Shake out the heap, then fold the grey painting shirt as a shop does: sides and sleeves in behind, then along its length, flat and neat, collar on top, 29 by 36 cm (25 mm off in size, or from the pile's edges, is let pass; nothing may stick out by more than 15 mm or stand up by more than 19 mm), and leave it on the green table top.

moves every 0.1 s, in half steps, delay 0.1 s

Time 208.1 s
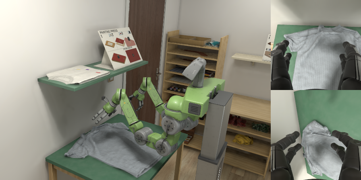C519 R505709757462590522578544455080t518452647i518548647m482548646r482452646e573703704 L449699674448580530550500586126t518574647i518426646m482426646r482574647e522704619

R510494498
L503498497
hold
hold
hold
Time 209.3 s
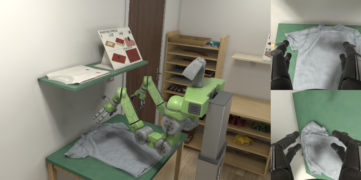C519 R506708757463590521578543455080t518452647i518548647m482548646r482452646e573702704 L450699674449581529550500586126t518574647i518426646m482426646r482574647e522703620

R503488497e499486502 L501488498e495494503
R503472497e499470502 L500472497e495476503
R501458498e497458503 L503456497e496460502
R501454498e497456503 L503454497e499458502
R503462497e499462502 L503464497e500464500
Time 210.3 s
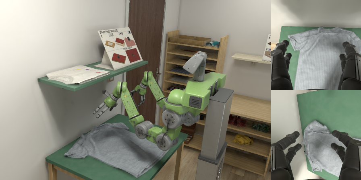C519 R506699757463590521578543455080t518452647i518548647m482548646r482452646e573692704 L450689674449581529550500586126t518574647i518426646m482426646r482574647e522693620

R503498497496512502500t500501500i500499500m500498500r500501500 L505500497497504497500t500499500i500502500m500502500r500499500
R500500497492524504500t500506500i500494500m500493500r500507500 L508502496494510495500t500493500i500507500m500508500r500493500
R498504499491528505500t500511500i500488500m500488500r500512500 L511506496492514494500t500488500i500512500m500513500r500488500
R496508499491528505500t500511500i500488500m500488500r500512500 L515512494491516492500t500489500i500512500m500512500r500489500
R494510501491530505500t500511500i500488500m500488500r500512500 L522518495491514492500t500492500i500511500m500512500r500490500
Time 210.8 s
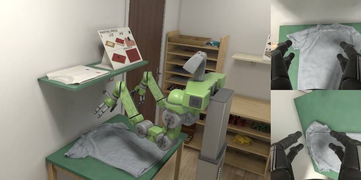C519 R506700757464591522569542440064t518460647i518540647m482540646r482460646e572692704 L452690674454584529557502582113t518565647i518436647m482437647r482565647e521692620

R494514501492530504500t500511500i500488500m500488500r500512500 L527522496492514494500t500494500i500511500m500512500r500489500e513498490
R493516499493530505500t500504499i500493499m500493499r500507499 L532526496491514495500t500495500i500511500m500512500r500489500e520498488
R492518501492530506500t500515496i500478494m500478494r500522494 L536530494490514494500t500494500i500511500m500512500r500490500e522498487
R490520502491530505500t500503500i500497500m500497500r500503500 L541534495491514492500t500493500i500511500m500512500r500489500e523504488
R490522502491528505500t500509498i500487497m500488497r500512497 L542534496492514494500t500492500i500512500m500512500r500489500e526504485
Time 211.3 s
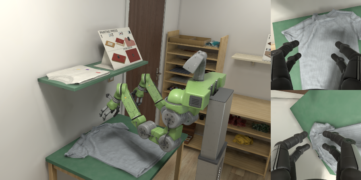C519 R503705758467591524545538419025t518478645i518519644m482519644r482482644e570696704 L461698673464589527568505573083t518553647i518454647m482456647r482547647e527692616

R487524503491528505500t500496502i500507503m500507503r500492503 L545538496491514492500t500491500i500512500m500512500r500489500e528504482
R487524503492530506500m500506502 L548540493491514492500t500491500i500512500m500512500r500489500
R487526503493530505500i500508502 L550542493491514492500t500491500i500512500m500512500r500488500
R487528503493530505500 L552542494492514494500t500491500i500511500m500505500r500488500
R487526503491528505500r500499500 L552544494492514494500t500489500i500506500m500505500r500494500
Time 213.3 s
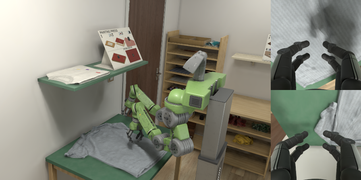C519 R490732763478595523441506419036t518474647i518526647m482525646r482474647e561704706 L509740669496600506596502527031t518524647i518477646m482477646r482524646e549704604

R497504500493528505500 L514510499490514494500
R498504499492528504500 L508506499491512495500
R500500497495518503500 L504500498495508496500
R501498498
hold
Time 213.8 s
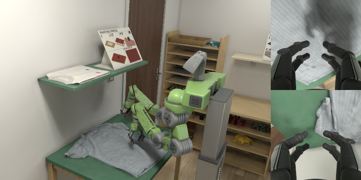C519 R489733763479595522427500432036t518474647i518526647m482525646r482474647e560704707 L511742669500600500598500518031t518524647i518477646m482477646r482524646e548702606

L500500497
hold
hold
B500499506
B500497515
B499495527
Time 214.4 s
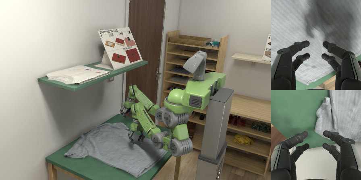C519 R489733763479595522428500431036t518474647i518526647m482525646r482474647e560704707 L510742669500600500598500519031t518524647i518477646m482477646r482524646e548702605

B499493537
B500491548
B500490556
B499488564
B499487570
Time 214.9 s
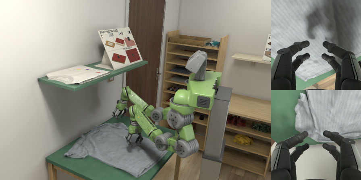C519 R471733748475595519439500421036t518474647i518526647m482525646r482474647e549704703 L506742658500600500594500533031t518524647i518477646m482477646r482524646e553702601

B500486576
B500486579
B500485581
B500485581
B500485580
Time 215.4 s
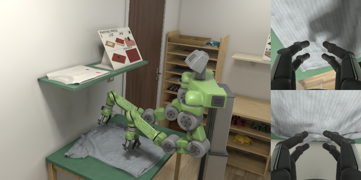C519 R441733708471595511465500406036t518474647i518526647m482525646r482474647e528704688 L502742634500600500580499560031t518524647i518477646m482477646r482524646e565702593

B499486577
B499487573
B499488567
B500489560
B500490552
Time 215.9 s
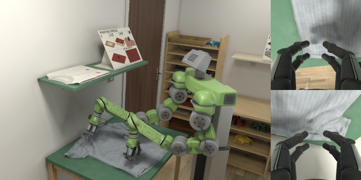C519 R426733668469595503492500400036t518474647i518526647m482525646r482474647e516704673 L505742613500600500561499579031t518524647i518477646m482477646r482524646e576702591

B500492542
B499494531
B499496521
B500498510
hold
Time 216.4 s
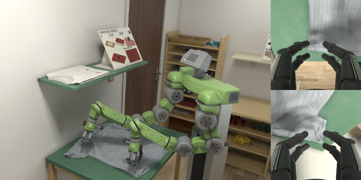C519 R423733649469595499504500400036t518474647i518526647m482525646r482474647e512704666 L508742604500600500550499586031t518524647i518477646m482477646r482524646e581702591

hold
hold
hold
hold
R488506498 L506506499
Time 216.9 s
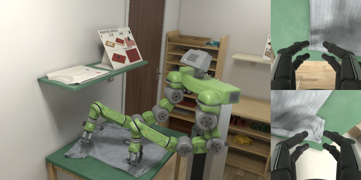C519 R423733649469595499504500400036t518474647i518526647m482525646r482474647e512704666 L508742603500600500551500586031t518524647i518477646m482477646r482524646e581702591

R473518495500502500500 L507514498
R453534494500504500500 L508526496
R435544493 L508534496
R428552492 L511540496
R431552492500502503500 L513542497499498502500
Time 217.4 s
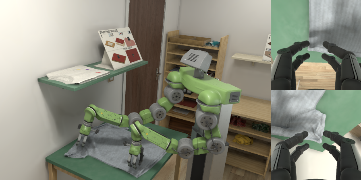C519 R411742648470595499502500400036t518474647i518526647m482525646r482474647e502696664 L509748603500600500551499586031t518524647i518477646m482477646r482524646e583707590

R445548494500504503500 L511538499
R463540495 L508530499
R483532499 L504524498e503502500
R497526500e491482498 L503518500e500502500
R503524500e494482501 L503514500
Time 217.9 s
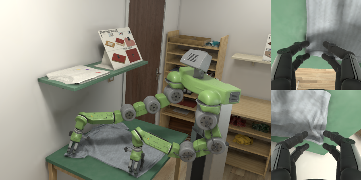C519 R400754647470595500501500400036t518474647i518526647m482525646r482474647e494683663 L511757603500600500550500587031t518524647i518477646m482477646r482524646e586710590

R504520498e491476498 L503512500
R504514498 L501510498
R506508499 L503508500
R504500501
hold
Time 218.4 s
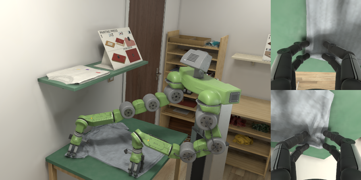C519 R400758646469595500501500400036t518474647i518526647m482525646r482474647e493679662 L511760603500600500550500587031t518524646i518477646m482477646r482524646e586711590

hold
Rt500503500i500497500m500498500r500503500 Lt500498500i500502500m500502500r500499500
R505498504t500505500i500495500m500495500r500505500 L503502503t500495500i500504500m500504500r500496500
Ri500495500 L505502504
R505498507t500505500i500495500m500495500r500505500 L506502505t500495500i500504500m500504500
R505498507t500505500i500495500m500495500r500505500 L506502505t500495500i500504500m500504500r500496500
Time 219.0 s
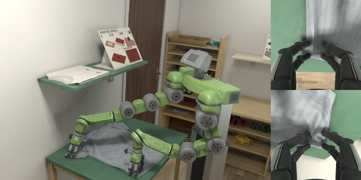C519 R400758647469595500501500400028t518478647i518522647m482522646r482478647e493679663 L511760603500600500550500587025t518520647i518479646m482478646r482521646e586711590

R506498508t500505500i500495500m500495500r500505500 L508502506t500495500i500504500m500504500
R506498508t500505500i500495500m500495500r500505500 L508502506t500495500i500504500m500504500r500497501
R505500509t500505500i500495500m500495500r500505500 L506502508t500495500i500505500m500504500r500497501
R504498508t500505500i500495500m500495500r500505500 L506502508t500495500i500505500m500504500r500496501
R505498507t500505500i500494500m500495500r500505500 L508502506t500495500i500505500m500504500r500496500
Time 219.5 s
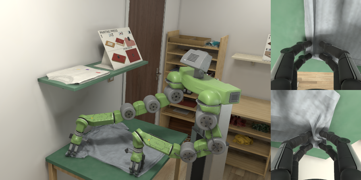C519 R400758649469595500501500400014t518486646i518515647m482515647r482485647e494683664 L512759605499600500550501587014t518513647i518483647m482483646r482516646e587711590

Rt500505500i500494500m500495500r500505500 Lt500495500i500506500m500504500r500495500
R505498504t500505500i500494500m500495500r500505500 L505502504t500495500i500506499m500504500r500495500
Rt500505500i500493499m500495500r500505500 Lt500495499i500506499m500504500
Rt500505500i500493499m500495500r500505500 Lt500494500i500506500m500505500r500495500
R504500501t500506500i500492499m500495500r500505500 Lm500505500r500495500
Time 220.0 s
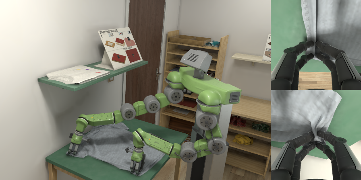C519 R400758650469595500501500400002t518492647i518510648m482507647r482492647e494683665 L513759606499600500550501587002t518506647i518488647m482488647r482509647e587711590

Rt500502499m500494499r500506499 Lt500494499i500502499m500505500r500495500
Rt500504499i500494498m500497499r500503499 Lt500498499m500506500r500494500
Rt500517492i500477488m500480490r500520490 Lm500507499r500493499
Rt500528484i500462475m500465477r500535477 Lt500496498i500505498m500505498r500496498
Rt500535476i500453462m500457464r500543464 Lt500485492i500521490m500521489r500479488
Rt500534476m500457465r500543465 Lt500474484i500536478m500536476r500465475
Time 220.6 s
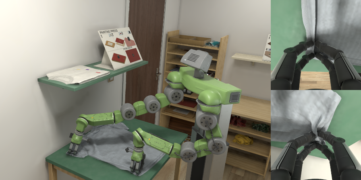C519 R400758650469595500501500400000t518494648i518510649m482505647r482495647e494683665 L513759606500600500550500587000t518503647i518488647m482490648r482506648e587711590

Lt500468477i500545467m500545465r500456464
Rm500458466 Lr500457465
R504496501 L504500498m500544466
R506492499 L506494499
R507484498t500532479i500455466m500460469r500540469 L507486498
R508476496t500526485i500462476m500467478r500533478 L507480498t500469478
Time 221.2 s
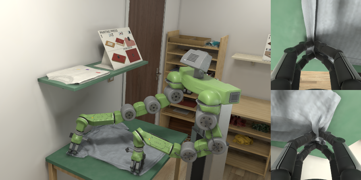C519 R400757650469595500501500400000t518494648i518509648m482504647r482495647e495685665 L513759606500600500550500587000t518502646i518488647m482491647r482506647e587711590

R508470496t500520489i500470483m500475485r500525485 L507476498
R509472495t500518490i500472485m500478487r500523487 L505476497
R508480496 L505482497
R505486497m500477487 L504488498
L504494498
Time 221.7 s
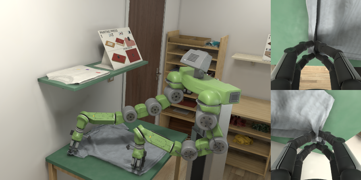C519 R401752649469595500501500400000t518493648i518509649m482505647r482495647e497688665 L514753605500600500550500587000t518502646i518488647m482491647r482506647e588708590

hold
R503496500
hold
hold
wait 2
R506498499 L504498498
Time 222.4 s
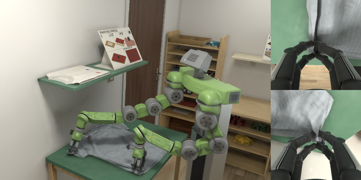C519 R401751649469595500501500400000t518493648i518509649m482505647r482495647e497687664 L514753605500600500550500587000t518502646i518488647m482491647r482506647e588708590

R507498498 L507498495
R508498496 L511498493
R511498496e504512498 L515500492
R511498496e506514499 L517500488
R512498495e506512499 L517500488
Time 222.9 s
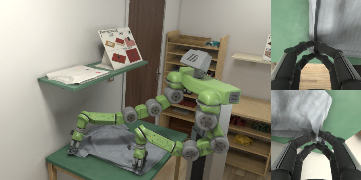C519 R403751648469595500501500400000t518493648i518509649m482505647r482495647e498691664 L516753603500600500550500587000t518502646i518488647m482491647r482506647e591708589

R512496495e506506499 L517498488
R509496495e506504499 L516500490
R508498496e503502500 L514500493
Re502502501 L509500495
L505498497
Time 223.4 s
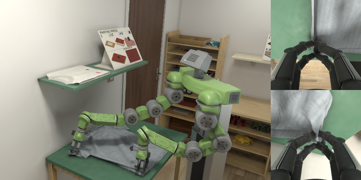C519 R404751647469595500501500400000t518493648i518509649m482505647r482495647e499692664 L520753601500600500550500587000t518502646i518488647m482491647r482506647e594708588

hold
hold
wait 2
R507490504498508499500 L504496501
R509482508498516499500 L505492504
R513472516500518497500 L508488506497500500500
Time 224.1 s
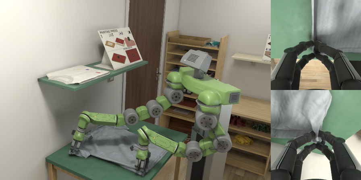C519 R405750648470595501497500400000t518493648i518509649m482505647r482495647e500693664 L520752601500600500550500587000t518502646i518488647m482491647r482506647e594708588

R518466523500518497500 L509484510
R520458529500518497500t500520489i500470483m500475485r500525485 L511480515499500502500
R523456532500518497500t500523487i500466480m500471482r500529482 L511480515499500502500
R523458535500518497500t500526485i500463476m500467478r500533478 L513480516
R523466535500518497500t500529482i500459472m500463474r500536474 L513482516497500500500e502498501
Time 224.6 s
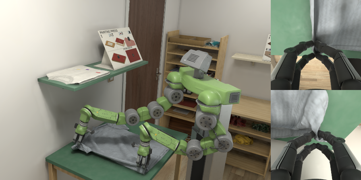C519 R410739656472596505479499402000t518493648i518509648m482505647r482495647e502694667 L522748605499600498550503587000t518502646i518488647m482491647r482506647e595705589

R525472536498522499500t500532479i500456467m500460470r500539470 L513486516e500502503
R526476537496524499500t500534477i500453463m500458466r500542466 L513488519499502502500e503504503
R528478541494526498500 L515488520499502502500
R530478546494528498500 L516488521497504500500
R531480547493528499500 L518490523497504500500
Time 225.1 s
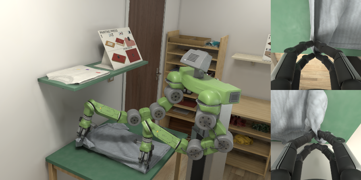C519 R416733667475596507458496409000t518494648i518509648m482504647r482495647e505697671 L525744610498600495551505586000t518502646i518488647m482491647r482506647e596705589

R533484551493528499500 L518492525499502502500
R533488548496526499500 L518492525499502502500
R533490548496526499500e507502511 L518496525e500508503
R533496545493522499500 L518500525497502500500
R531504547493518499500t501529482i500459471m500464474r500536474 L518502525497502503500
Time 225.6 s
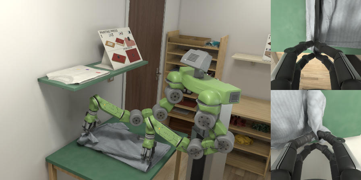C519 R424731680476597507438490422000t517494648i518509648m482504647r482495647e510700678 L529743617497600493553507585000t518502646i518488647m482491647r482506647e598705590

R533510548493518499500t501523487i500466480m500471482r500529482 L521506525497502503500
R534514547493516499500t501519490i500473485m500478487r500523487 L521508525497504500500
R533518545491516498500 L519508527497504500500
R531520544491516498500m500477487r500523487 L519510527
R528522541493516499500 L518512525499502502500
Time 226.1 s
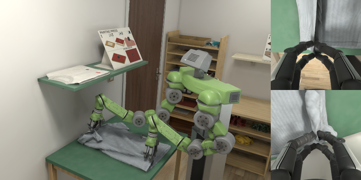C519 R431735691478597503428486432000t518493648i518509648m482505647r482495647e515705683 L533745623495599491555510583000t518502646i518488647m482491647r482506647e599705590

R529524537493516499500 L518512523496502502500
R526528535494514498500 L516514521
R526532535496510499500 L517520520499502502500
R524540533496508499500 L515524520499504502500
R526546532496510499500 L515524520
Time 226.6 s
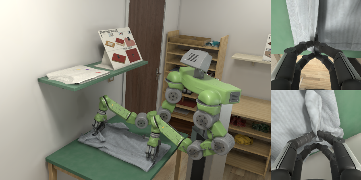C519 R439744702479598500420483443000t518493648i518509648m482505647r482495647e522712689 L538750630493599488556513581000t518502646i518488647m482491647r482506647e599708590

R523544529496510499500 L516524518499502502500
R521542525496508499500 L513522516499502502500
R516532518497508497500 L511518512499502502500e502498501
R511520512497508497500 L508512506499502502500e500494500
R506510505497506500500
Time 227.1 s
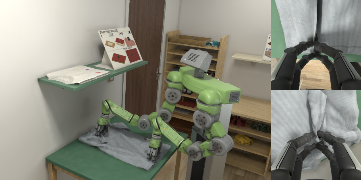C519 R443754708481598498415482450000t518493648i518509648m482505647r482495647e526716691 L540755634492599487558516580000t518502646i518488647m482491647r482506647e600709590

Re495518503 L503502500
Re493514502 Le500498500
hold
hold
hold
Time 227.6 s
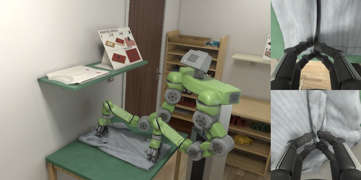C519 R443755708481598497414482452000t518493648i518509648m482505647r482495647e526718692 L540756634492599487558516580000t518502646i518488647m482491647r482506647e600709590

hold
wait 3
Rt501517491i500474486m500478488r500521488 L503498500501500498500t500471479i500543469m500543468r500459467
R504496501500500500500t501507495i500486492m500490494r500509494 L503498500503500497500t500484488i500530482m500529481r500473481
R506496502t501490498i500505497m500509498r500490498 L504500501505500497500t500507498i500505496m500503496r500500496
R507498504t501482499i500516498m500520499r500480499 L506500502505500497500t500520500i500490499m500487499r500516499
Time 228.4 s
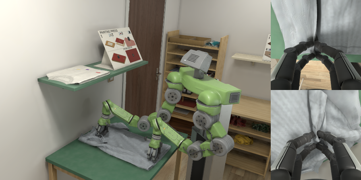C519 R443754709481598497414482451001t518491646i518509647m482506646r482493646e526718692 L540756635494599489558513580000t518505645i518490646m482491646r482507646e600708590

R509498502t500481500i500519500m500520501r500481501 L506498502504500498500t500520501i500486501m500484500r500518501
R509496502t500489501i500514501 L505498504504500498500t500516501i500485502m500484501r500517502
R510496503 L505498504505500497500t500505501i500494501m500493501r500507501
R509496505i500501500 L505498504505500497500t500499500m500499500r500501500
R509496505 L505498504505500497500t500498500
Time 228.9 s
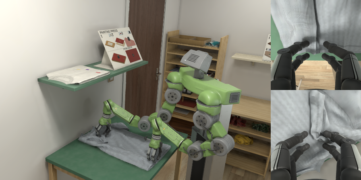C519 R445754710481598497414482452037t518474647i518526647m482526647r482475647e527718692 L541755636496600493558508581032t518524647i518476646m482476646r482524647e600708590

R509494505 L505496504505500497500m500501500
R510490506 L503492503504500498500
R509486508 L502488504504500498500
R508480506 L500482503504500498500
R509474505 L499480502504500498500
